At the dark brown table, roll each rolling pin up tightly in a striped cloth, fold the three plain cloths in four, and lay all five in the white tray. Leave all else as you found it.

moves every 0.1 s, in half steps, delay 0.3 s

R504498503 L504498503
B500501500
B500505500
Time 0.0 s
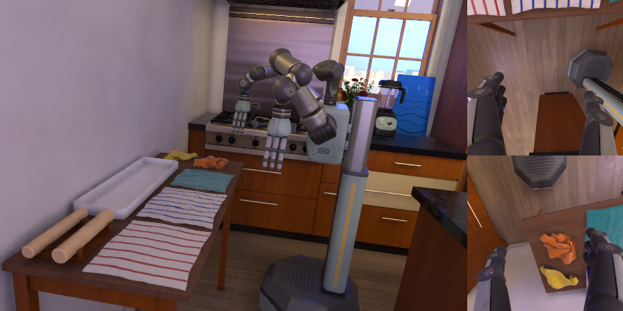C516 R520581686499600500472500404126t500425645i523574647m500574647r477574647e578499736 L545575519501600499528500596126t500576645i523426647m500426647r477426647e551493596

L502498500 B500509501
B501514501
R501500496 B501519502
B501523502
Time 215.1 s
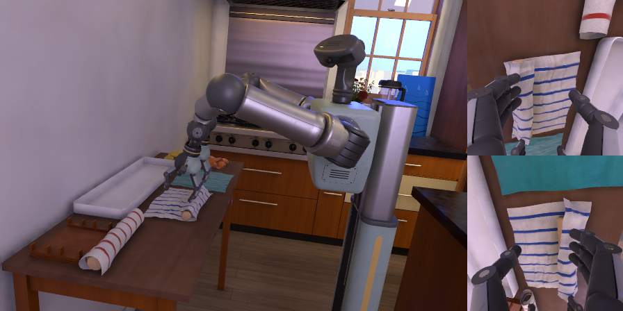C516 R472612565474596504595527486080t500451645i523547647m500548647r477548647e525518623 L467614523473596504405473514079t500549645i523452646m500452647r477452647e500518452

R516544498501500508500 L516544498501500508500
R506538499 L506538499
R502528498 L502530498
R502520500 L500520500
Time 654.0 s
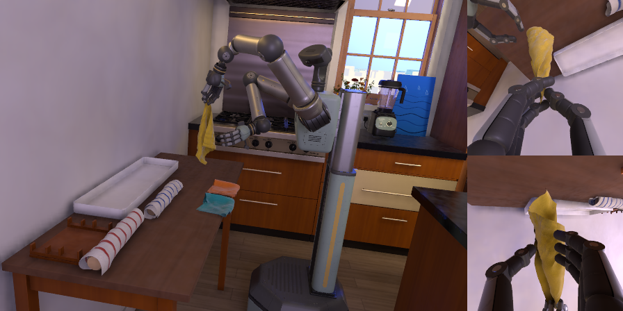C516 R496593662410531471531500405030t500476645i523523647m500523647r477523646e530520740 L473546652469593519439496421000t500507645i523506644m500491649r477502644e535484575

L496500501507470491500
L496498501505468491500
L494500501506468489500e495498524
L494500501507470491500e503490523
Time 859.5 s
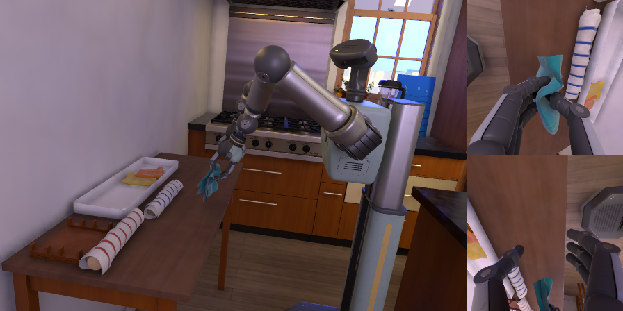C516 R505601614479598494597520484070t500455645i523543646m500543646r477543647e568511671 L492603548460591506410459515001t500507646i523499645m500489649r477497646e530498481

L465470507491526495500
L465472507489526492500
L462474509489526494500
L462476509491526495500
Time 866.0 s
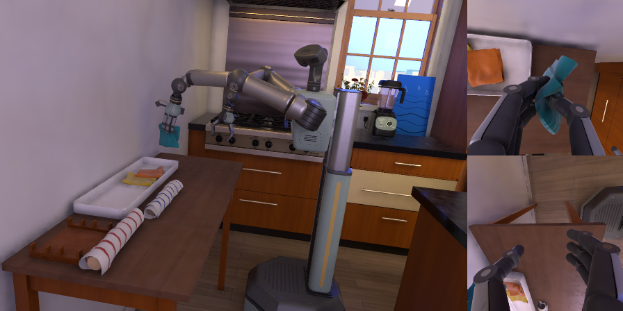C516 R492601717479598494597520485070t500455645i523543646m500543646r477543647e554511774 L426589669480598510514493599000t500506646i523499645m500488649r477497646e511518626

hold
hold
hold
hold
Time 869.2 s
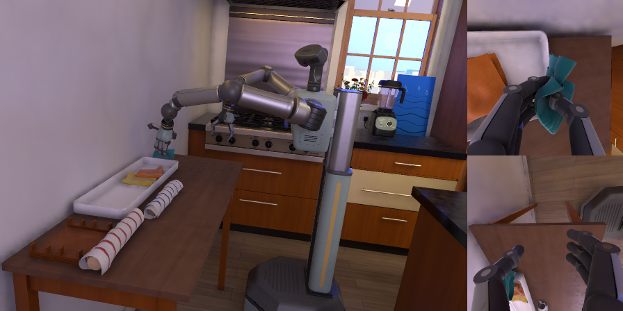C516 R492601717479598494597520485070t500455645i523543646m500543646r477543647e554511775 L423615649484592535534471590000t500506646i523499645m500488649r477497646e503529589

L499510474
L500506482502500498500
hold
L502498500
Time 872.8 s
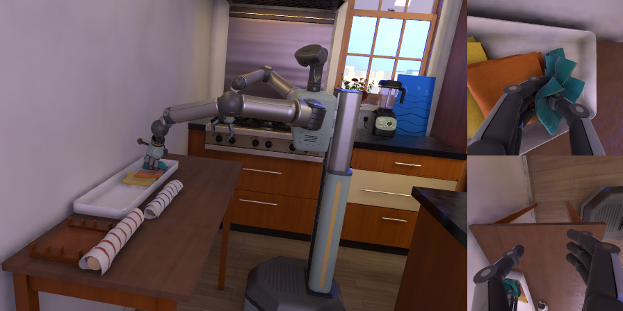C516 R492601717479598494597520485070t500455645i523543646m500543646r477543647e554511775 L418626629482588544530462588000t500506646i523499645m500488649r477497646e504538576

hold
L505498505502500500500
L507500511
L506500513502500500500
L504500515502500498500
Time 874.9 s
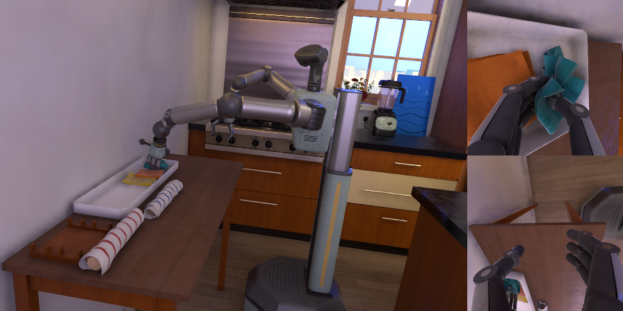C516 R492601717479598494597520485070t500455645i523543646m500543646r477543647e554511775 L419627635482586547529459586001t500507645i523495645m500488648r477494646e504540577

Lm500495500r500489500
Li500496500r500490500
Lr500491500
hold
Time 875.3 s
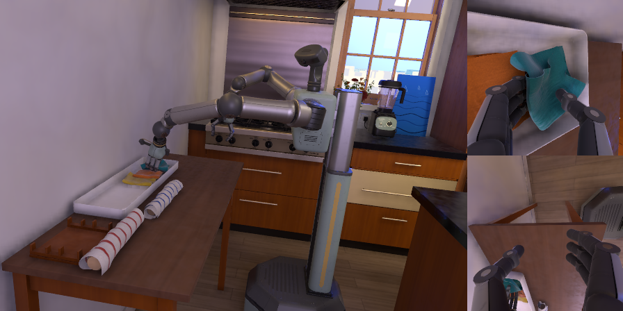C516 R492601717479598494597520485070t500455645i523543646m500543646r477543647e554511775 L419627635482586547529459586039t500529645i523474647m500472646r477475646e503540577

Lr500493501
L504500499
L504498499r500494502
L503498496
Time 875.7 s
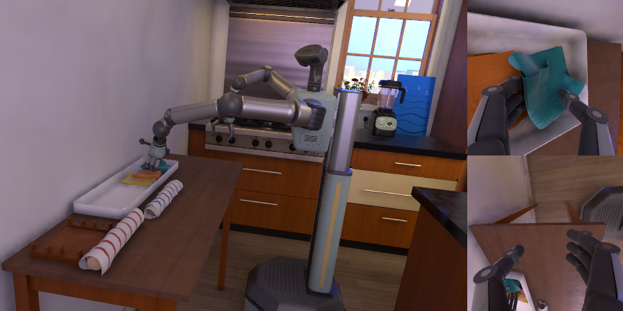C516 R492601717479598494597520485070t500455645i523543646m500543646r477543647e554511775 L419627635482586547529459586042t500531645i523471647m500471647r477471645e503540577

L503498494
L503496492
L503496492r500497501
L503496492
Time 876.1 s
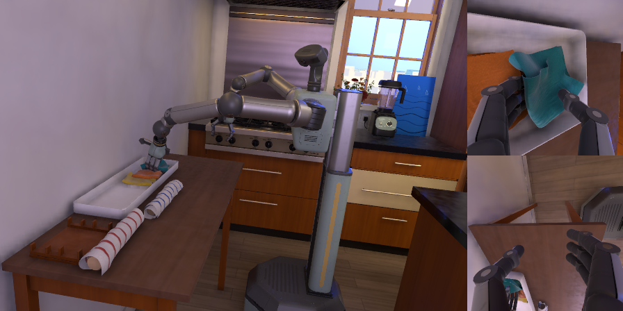C516 R492601717479598494597520485070t500455645i523543646m500543646r477543647e554511775 L419626634482586547529459586042t500531645i523471647m500471647r477469646e504539577

L503494492r500499501
L503494494r500500501
L503494494
L503494494r500503499
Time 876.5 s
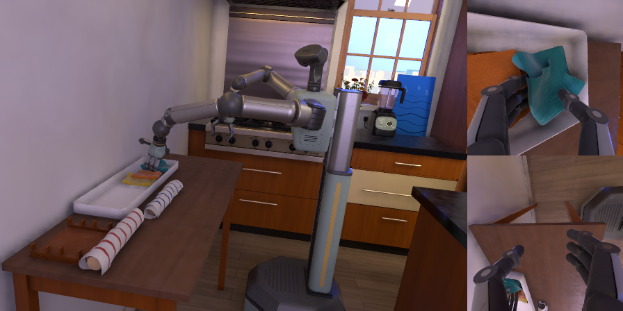C516 R492601717479598494597520485070t500455645i523543646m500543646r477543647e554511775 L419626633482586547529459586042t500531645i523471647m500471647r477467647e504539575

L503494494r500503499
L503494492r500503499
L501496490
L502496486
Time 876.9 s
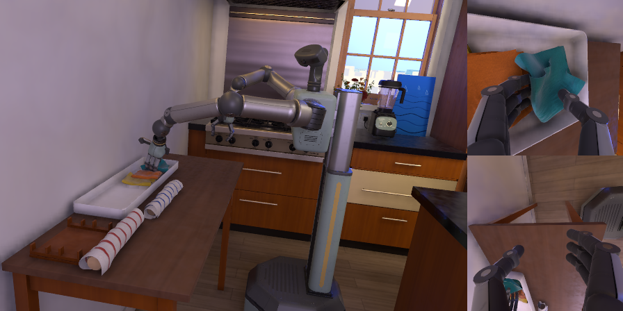C516 R492601717479598494597520485070t500455645i523543646m500543646r477543647e554511775 L419625632482586547529459586042t500531645i523471647m500471647r477469647e504538574

L500492482
L501484480
L505476480496500499500
L508466485490500501500
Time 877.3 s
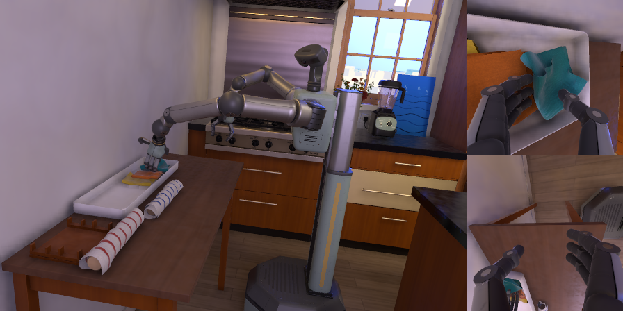C516 R492601717479598494597520485070t500455645i523543646m500543646r477543647e554511775 L419624629482586547529459586042t500531645i523471647m500471647r477471647e505538573

L512454489483500504500
L515446492479500503500
L515450494480500501500
L508472497
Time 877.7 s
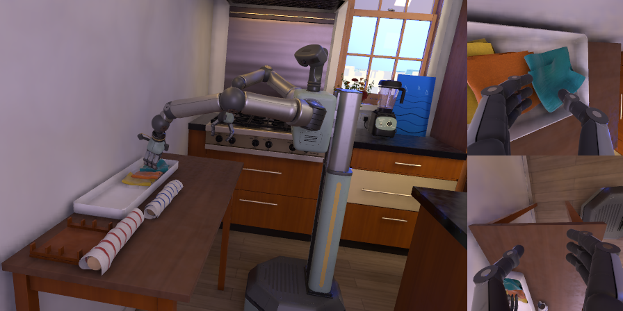C516 R492601717479598494597520485070t500455645i523543646m500543646r477543647e554511775 L419617625481589541530465589042t500531645i523471647m500471647r477471647e506531572

hold
L502500498
hold
R500498498t500497500i500503500m500503500r500503500 L508496503500496500500t500502500i500497500m500498500r500498500
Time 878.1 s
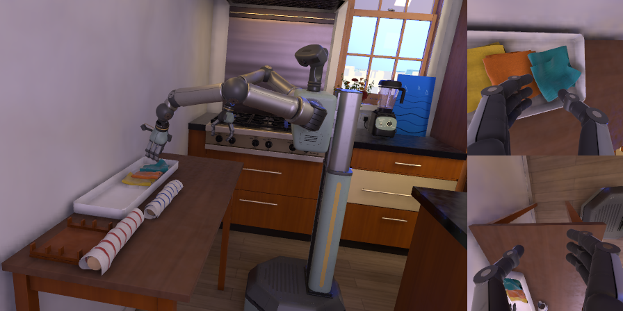C516 R492601717479598494597520485070t500455645i523543646m500543646r477543647e554511775 L421611624480592533530473592042t500531645i523471647m500471647r477471647e507525574

R495500491500500498500 L521490511499484496500t500506500i500494500m500494500r500495500
R490502487 L530484514499472492500t500509500i500491500m500491500r500491500
R488502484500500498500m500501500 L532484516499468490500t500511500i500489500m500489500r500489500
R488502484500500498500 L532486516500468488500t500512500i500488500m500488500r500488500
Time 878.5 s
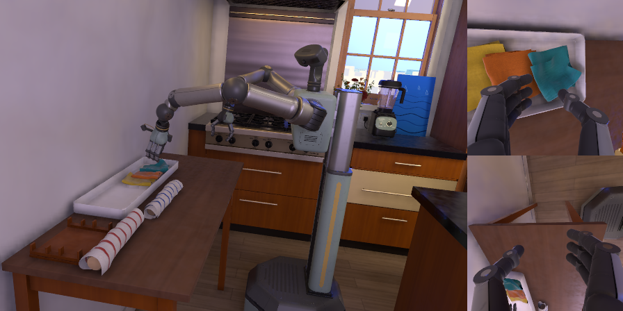C516 R491601716479598494597520485073t500454645i523545646m500545646r477545647e553511774 L423610625480593532525473593045t500532645i523469647m500470647r477469647e507524573

R488502486500500498500 L530488516500468488500t500510500i500491500m500491500r500491500
R486502486500500498500 L530488516499468490500m500494500
R486502484500500498500 L532488516499468490500
R488502484502500498500 L532488516499470490500
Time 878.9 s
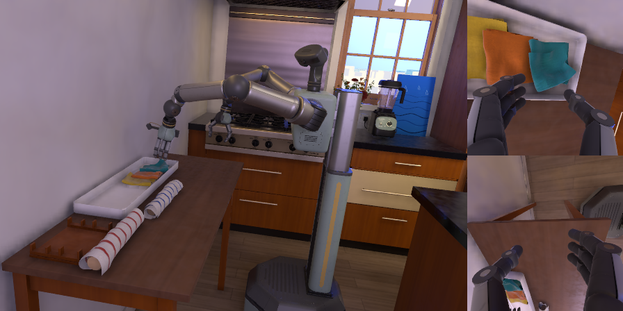C516 R488602713481598495597518485075t500453645i523546646m500546646r477546647e549511770 L429608629481594527499473596069t500544645i523457647m500457647r477457647e508522572

R490502487502500498500 L530492516500470488500
R488502486500500498500 L530494518500468488500
R488502486500500498500 L530496518499468490500
R486502484500500498500 L530496518499470490500
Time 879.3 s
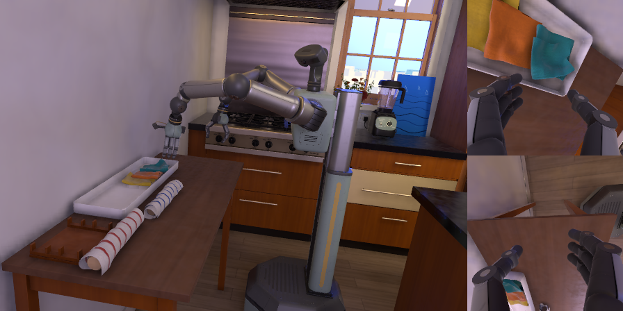C516 R484603710483598496598516485076t500453645i523546646m500546646r477546647e545511765 L435606632482596522474474593075t500547645i523455647m500454647r477455647e508520573

R488502484500500498500 L530498516499470492500
R488502484500500498500 L530498516499470494500
R488502486500500498500 L530498516499470494500
R488502486500500498500 L530498516499470494500
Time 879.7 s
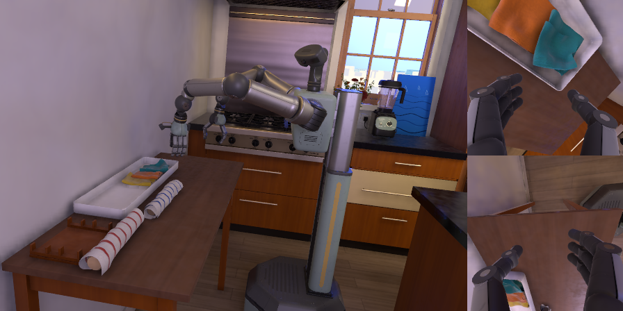C516 R481604707485599496598514485076t500453645i523546646m500546646r477546647e541511761 L442605636485597517450478584075t500547645i523455647m500454647r477454647e508520575

R488502486500500498500 L530500516499470494500
R488502484500500498500 L530500518501470494500
R488500484500500498500 L528500518501470494500
R486500486502500498500 L528500518499470494500e497494522
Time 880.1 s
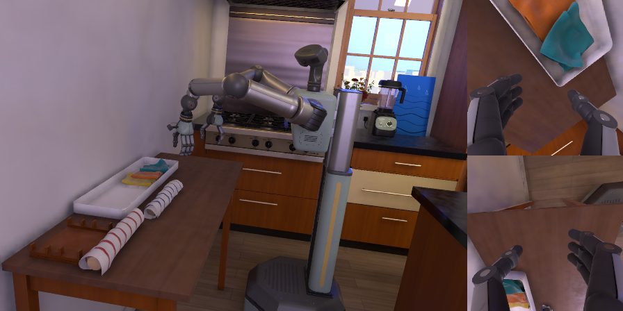C516 R478605704487599496598512485076t500453645i523546646m500546646r477546647e538512757 L448605640486598512431481570075t500547645i523455647m500454647r477454647e507521576

R488502486502500498500 L530502518499470492500e499488526
R488504486500500498500 L530502518499470492500e499490522
R488502486500500498500 L528502518499470494500e499492522
R488502484500500498500 L528502518499470494500e499492522
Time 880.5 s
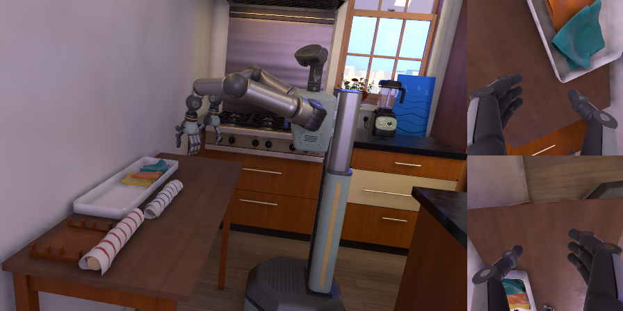C516 R475605700489599497598511485076t500453645i523546646m500546646r477546647e534512752 L454606644488599509416485552075t500547645i523455647m500454647r477454647e507520580

R488502484500500498500 L528504518501470494500e497496524
R488502484500500498500 L528506518501468494500e499492522
R488502486500500498500 L528508516499468494500e499494524
R489500488500500498500 L524506515499474494500e497502520
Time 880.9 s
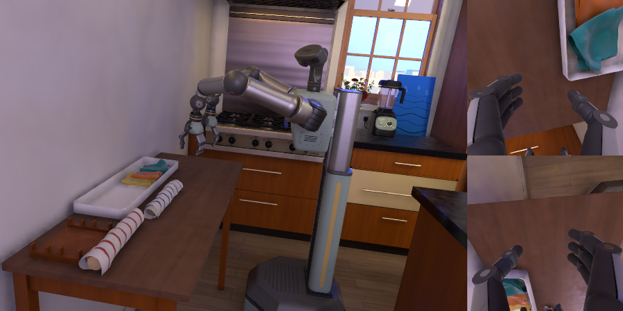C516 R471606697491600497599509485076t500453645i523546646m500546646r477546647e531513747 L459607648491599506406489532075t500547645i523455647m500454647r477454647e507518583

R495500493 L513502508
hold
hold
hold
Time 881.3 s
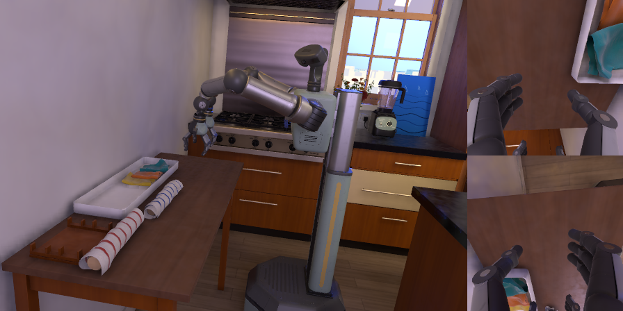C516 R469607695493600497599507485076t500453645i523546646m500546646r477546647e529514743 L464608650494600504401493514075t500547645i523455647m500454647r477454647e507517587

B500501500
B500506500
B500514500
B500523500
B501531501
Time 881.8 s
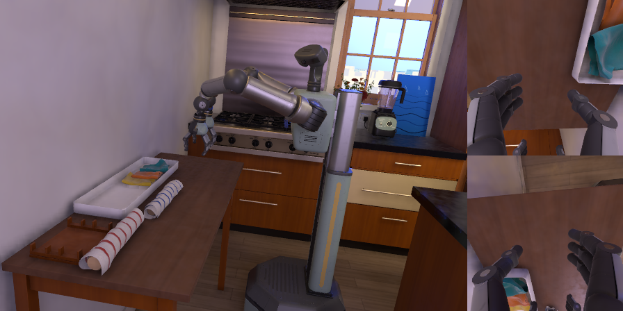C516 R469607694492600497599507485076t500453645i523546646m500546646r477546647e529514742 L464608650494600504401493514075t500547645i523455647m500454647r477454647e507517586

B501539501
B501546501
B500552501
B500556501
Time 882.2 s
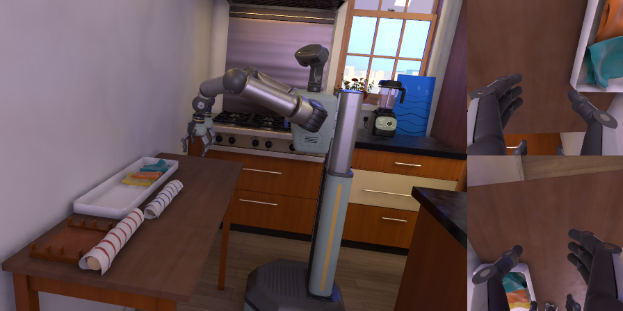C516 R467607683492600497599507486076t500453645i523546646m500546646r477546647e527514729 L462608639494600504401493514075t500547645i523455647m500454647r477454647e505517572

B501560501
B501565501
B501568501
B501570501
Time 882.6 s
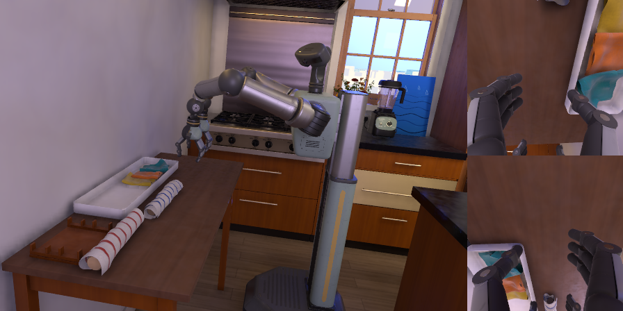C516 R464607660492600497599507486076t500453645i523546646m500546646r477546647e523514705 L459608615494600504401493514075t500547645i523455647m500454647r477454647e501517548

B501570502
B500569502
B500567501
B501566501
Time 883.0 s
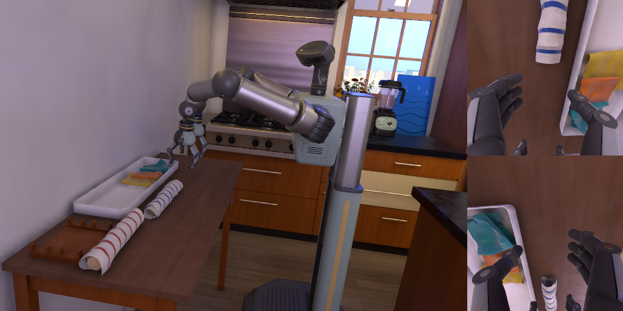C516 R459607629493600497599507486076t500453645i523546646m500546646r477546647e518514674 L454608585494600504401493514075t500547645i523455647m500454647r477454647e497517517

B501562501
B501559501
B501553501
B501547501
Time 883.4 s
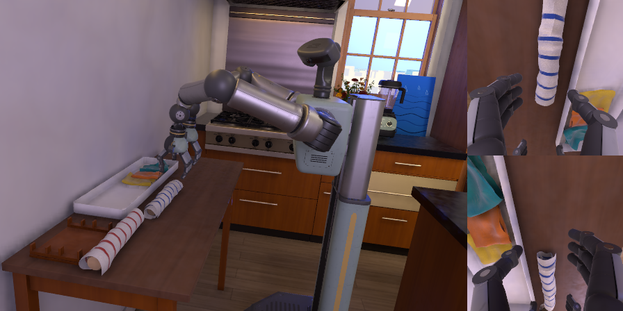C516 R455607599492600497599507487076t500453645i523546646m500546646r477546647e514514645 L450608555494600504401493513075t500547645i523455647m500454647r477454647e494517488

R503498504 B500539501
B500532501
B500525500
B500517500
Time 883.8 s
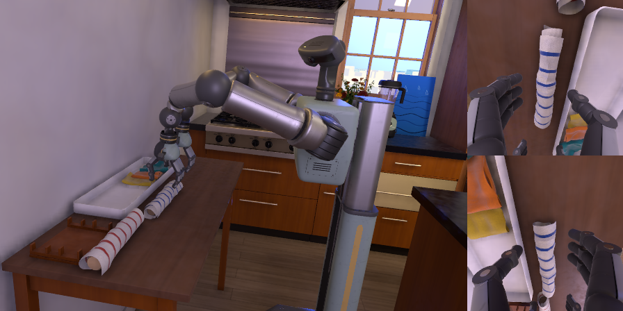C516 R451607576493600498599507487076t500453645i523546646m500546646r477546647e511514624 L447609532494600505401493513075t500547645i523455647m500454647r477454647e491517467

B500508500
hold
hold
hold
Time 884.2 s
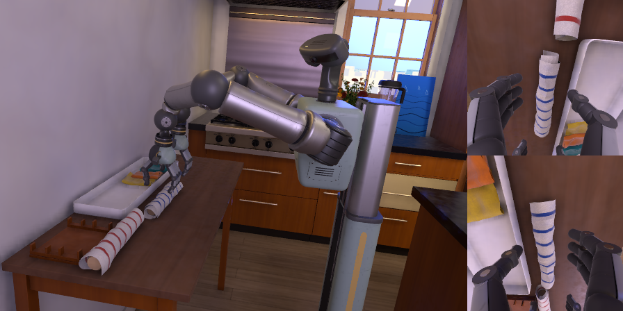C516 R450607566493600497599507487076t500453645i523546646m500546646r477546647e510514616 L446608522494600504401493513075t500547645i523455647m500454647r477454647e490517459

hold
hold
R500512500t500502500i500498500m500498500r500498500 L500512502t500498500i500502500m500502500r500502500
R497524504500502498500r500499500 L495526505i500501500m500501500r500501500
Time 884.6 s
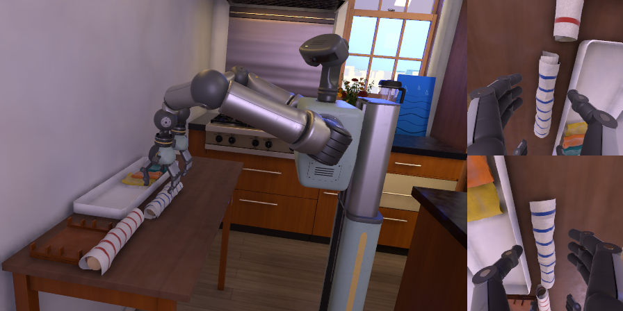C516 R450607567492600497599507487076t500453645i523546646m500546646r477546647e510514616 L446608523494600504401493513075t500547645i523455647m500454647r477454647e490517460

R497530506t500506500i500497500m500497500r500497500 L495532509498502498500t500495500i500502500m500503500r500503500
R497530504502500498500t500500499i500499500m500499500r500499500 L497530510t500498500m500502500r500502500
R499528504t500504500i500497500m500497500r500497500 L497526508t500498500
R500524502t500499500i500499500m500499500r500499500 L497526504t500501500
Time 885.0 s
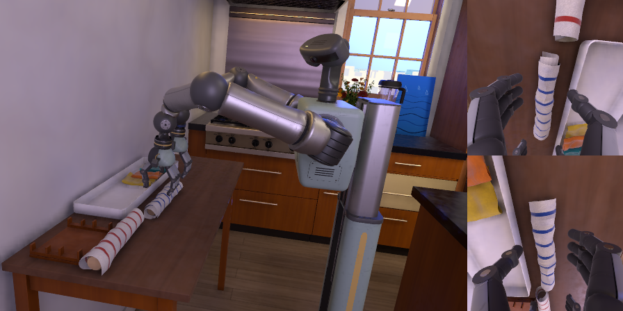C516 R450610567493600497599506486073t500454645i523544646m500545646r477545647e509517616 L445612523494600504401494513073t500546645i523456647m500455647r477455647e489520462

R500524502502500500500 L500524502498500500500
R500524502t500499500 L500524502
R500522500 L500524502
R500520500 L500522502
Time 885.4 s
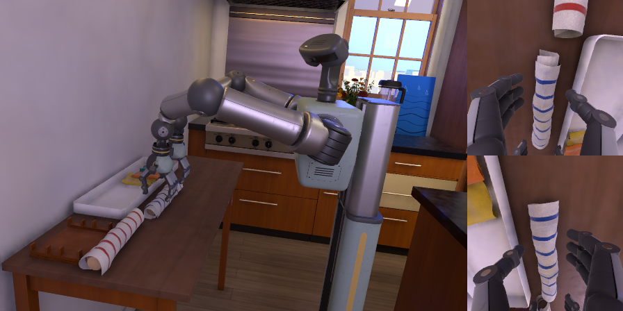C516 R449617568494600499599506486069t500456645i523543646m500543646r477543647e507520614 L444619525495600503401495514070t500544645i523456647m500457647r477457647e487523464

R502520500 L502520502
R502520500502502500500 L502518502
R502520500 L502518500
R502520500 L502520500498500502500
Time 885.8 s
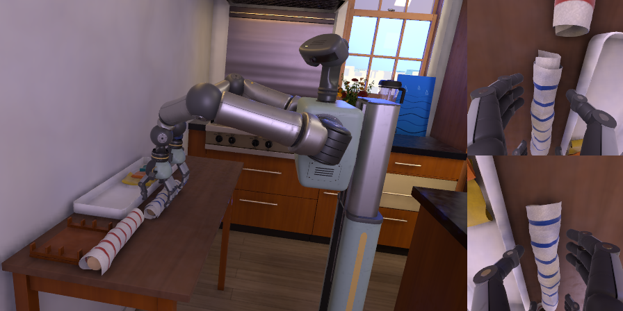C516 R448622568494600499599505486070t500456645i523543646m500543646r477543647e506523614 L443624525495600502401495514070t500545645i523456647m500457647r477457647e486526466

R502518500 L502518500
R502516502 L502516502
R502516502502500500500 L502516500
R502514500 L502514498
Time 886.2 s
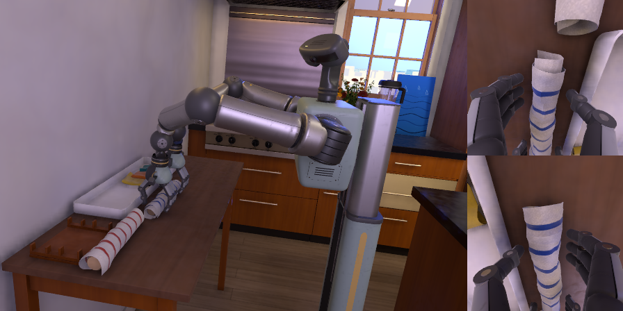C516 R448627568495600500599505485070t500456645i523543646m500543646r477543647e505526613 L443629526495600502401495514070t500545645i523456647m500457647r477457647e486529467

R502508498
L502504498498500500500i500501500
hold
hold
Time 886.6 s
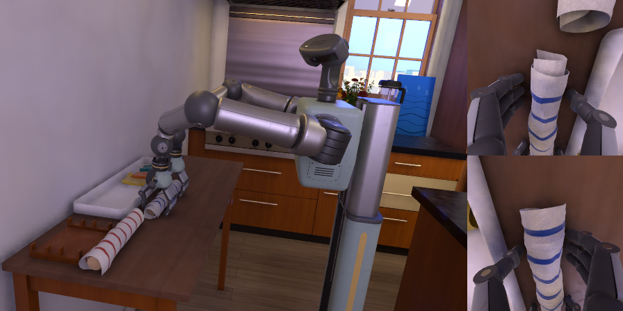C516 R448630569495600501599506485070t500456645i523543646m500543646r477543647e504528612 L443632526495600502401495514070t500545645i523456647m500457647r477457647e485531468

R500498498501500496500t500502500i500498500m500498500r500498500 L500502498500500498500t500499500i500502500m500502500r500502500
R500500498499498494500t500505500i500495500m500495500r500495500 L500502498501500496500t500495500i500505500m500505500r500505500
R500500500499500496500t500509500i500491500m500491500r500491500 L500500500501502496500t500492500i500509500m500509500r500508500
R502498502499500496500t500511500i500489500m500489500r500489500 L500500500501502496500t500489500i500512500m500511500r500511500
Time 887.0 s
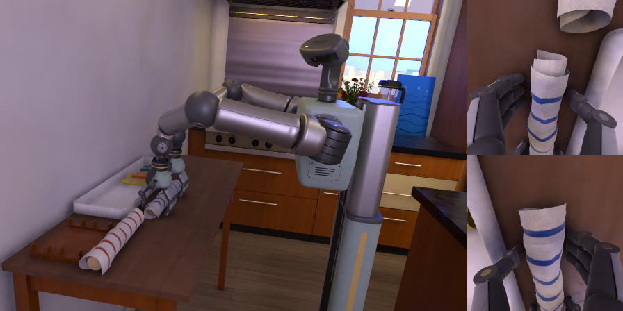C516 R448630569495600501599505485070t500456645i523543646m500543646r477543646e504528611 L443632526495600501401495514070t500545645i523457647m500457647r477457647e485531469

R502498500501500496500t500512500i500488500m500488500r500488500 L502500500501500496500t500488500i500512500m500512500r500512500
Rt500512500i500488500m500488500r500488500 Lt500488500i500512500m500512500r500512500
Rt500512500i500488500m500488500r500488500 Lt500488500i500512500m500512500r500512500
R502498500t500512500i500489500m500489500r500489500 Lt500488500i500512500m500512500r500512500
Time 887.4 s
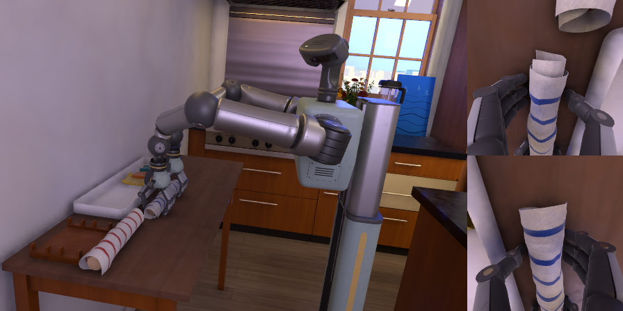C516 R448631569499600500599501486052t500464645i523533647m500534647r477534647e503528610 L443632526499600501401499514054t500537645i523465647m500466647r477466647e485531470

Rt500504499i500498500m500498500r500498500 Lt500494500i500507500m500505500r500506500
Rt500510497i500495498m500495498r500495498 Lt500498499i500506499m500506499r500506499
Rt500517494i500492497m500492497r500492497 Lt500496498i500502499m500503499r500503499
Lt500491497i500504498m500505498r500505498
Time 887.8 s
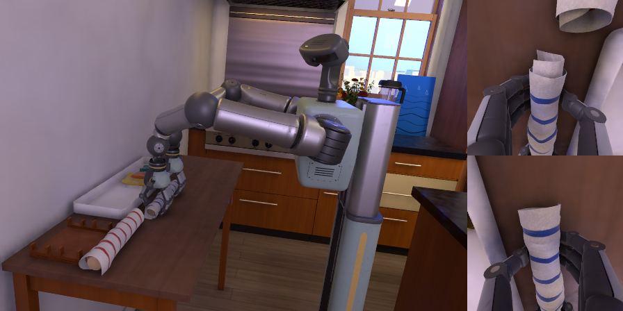C516 R448631569500600500599500486033t500472646i523523647m500523647r477523647e503528610 L443632526500600501401500514033t500527646i523476647m500477647r477478647e485531470

Rt500516495i500491498 Lt500485496i500506498m500507498r500507498
Lt500482495i500508498m500509498r500509497
hold
hold
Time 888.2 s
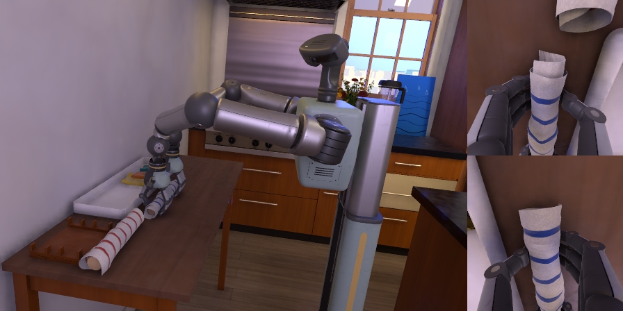C516 R448631569500600500599500486032t500473645i523523647m500523647r477523647e503529610 L443632526500600501401500514032t500528645i523478646m500478647r477478647e485532470

L502498498498500500500
hold
hold
R502498500
hold
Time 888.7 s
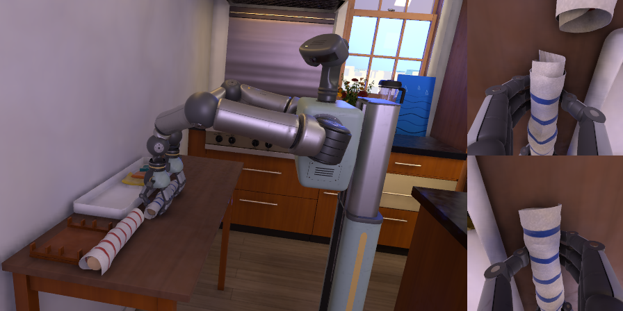C516 R448631569500600500599500486032t500473645i523523647m500523647r477523647e503528610 L443632526500600500401500514031t500527645i523477647m500478647r477478647e485531471

hold
L502498500
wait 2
R502488500 L502488498
R502476500 L502476498502500502500
R502470500500500502500 L502470498
R504472501499500504500r500492498 L504472499499500504500
R502472500499500504500 L502474500499500504500
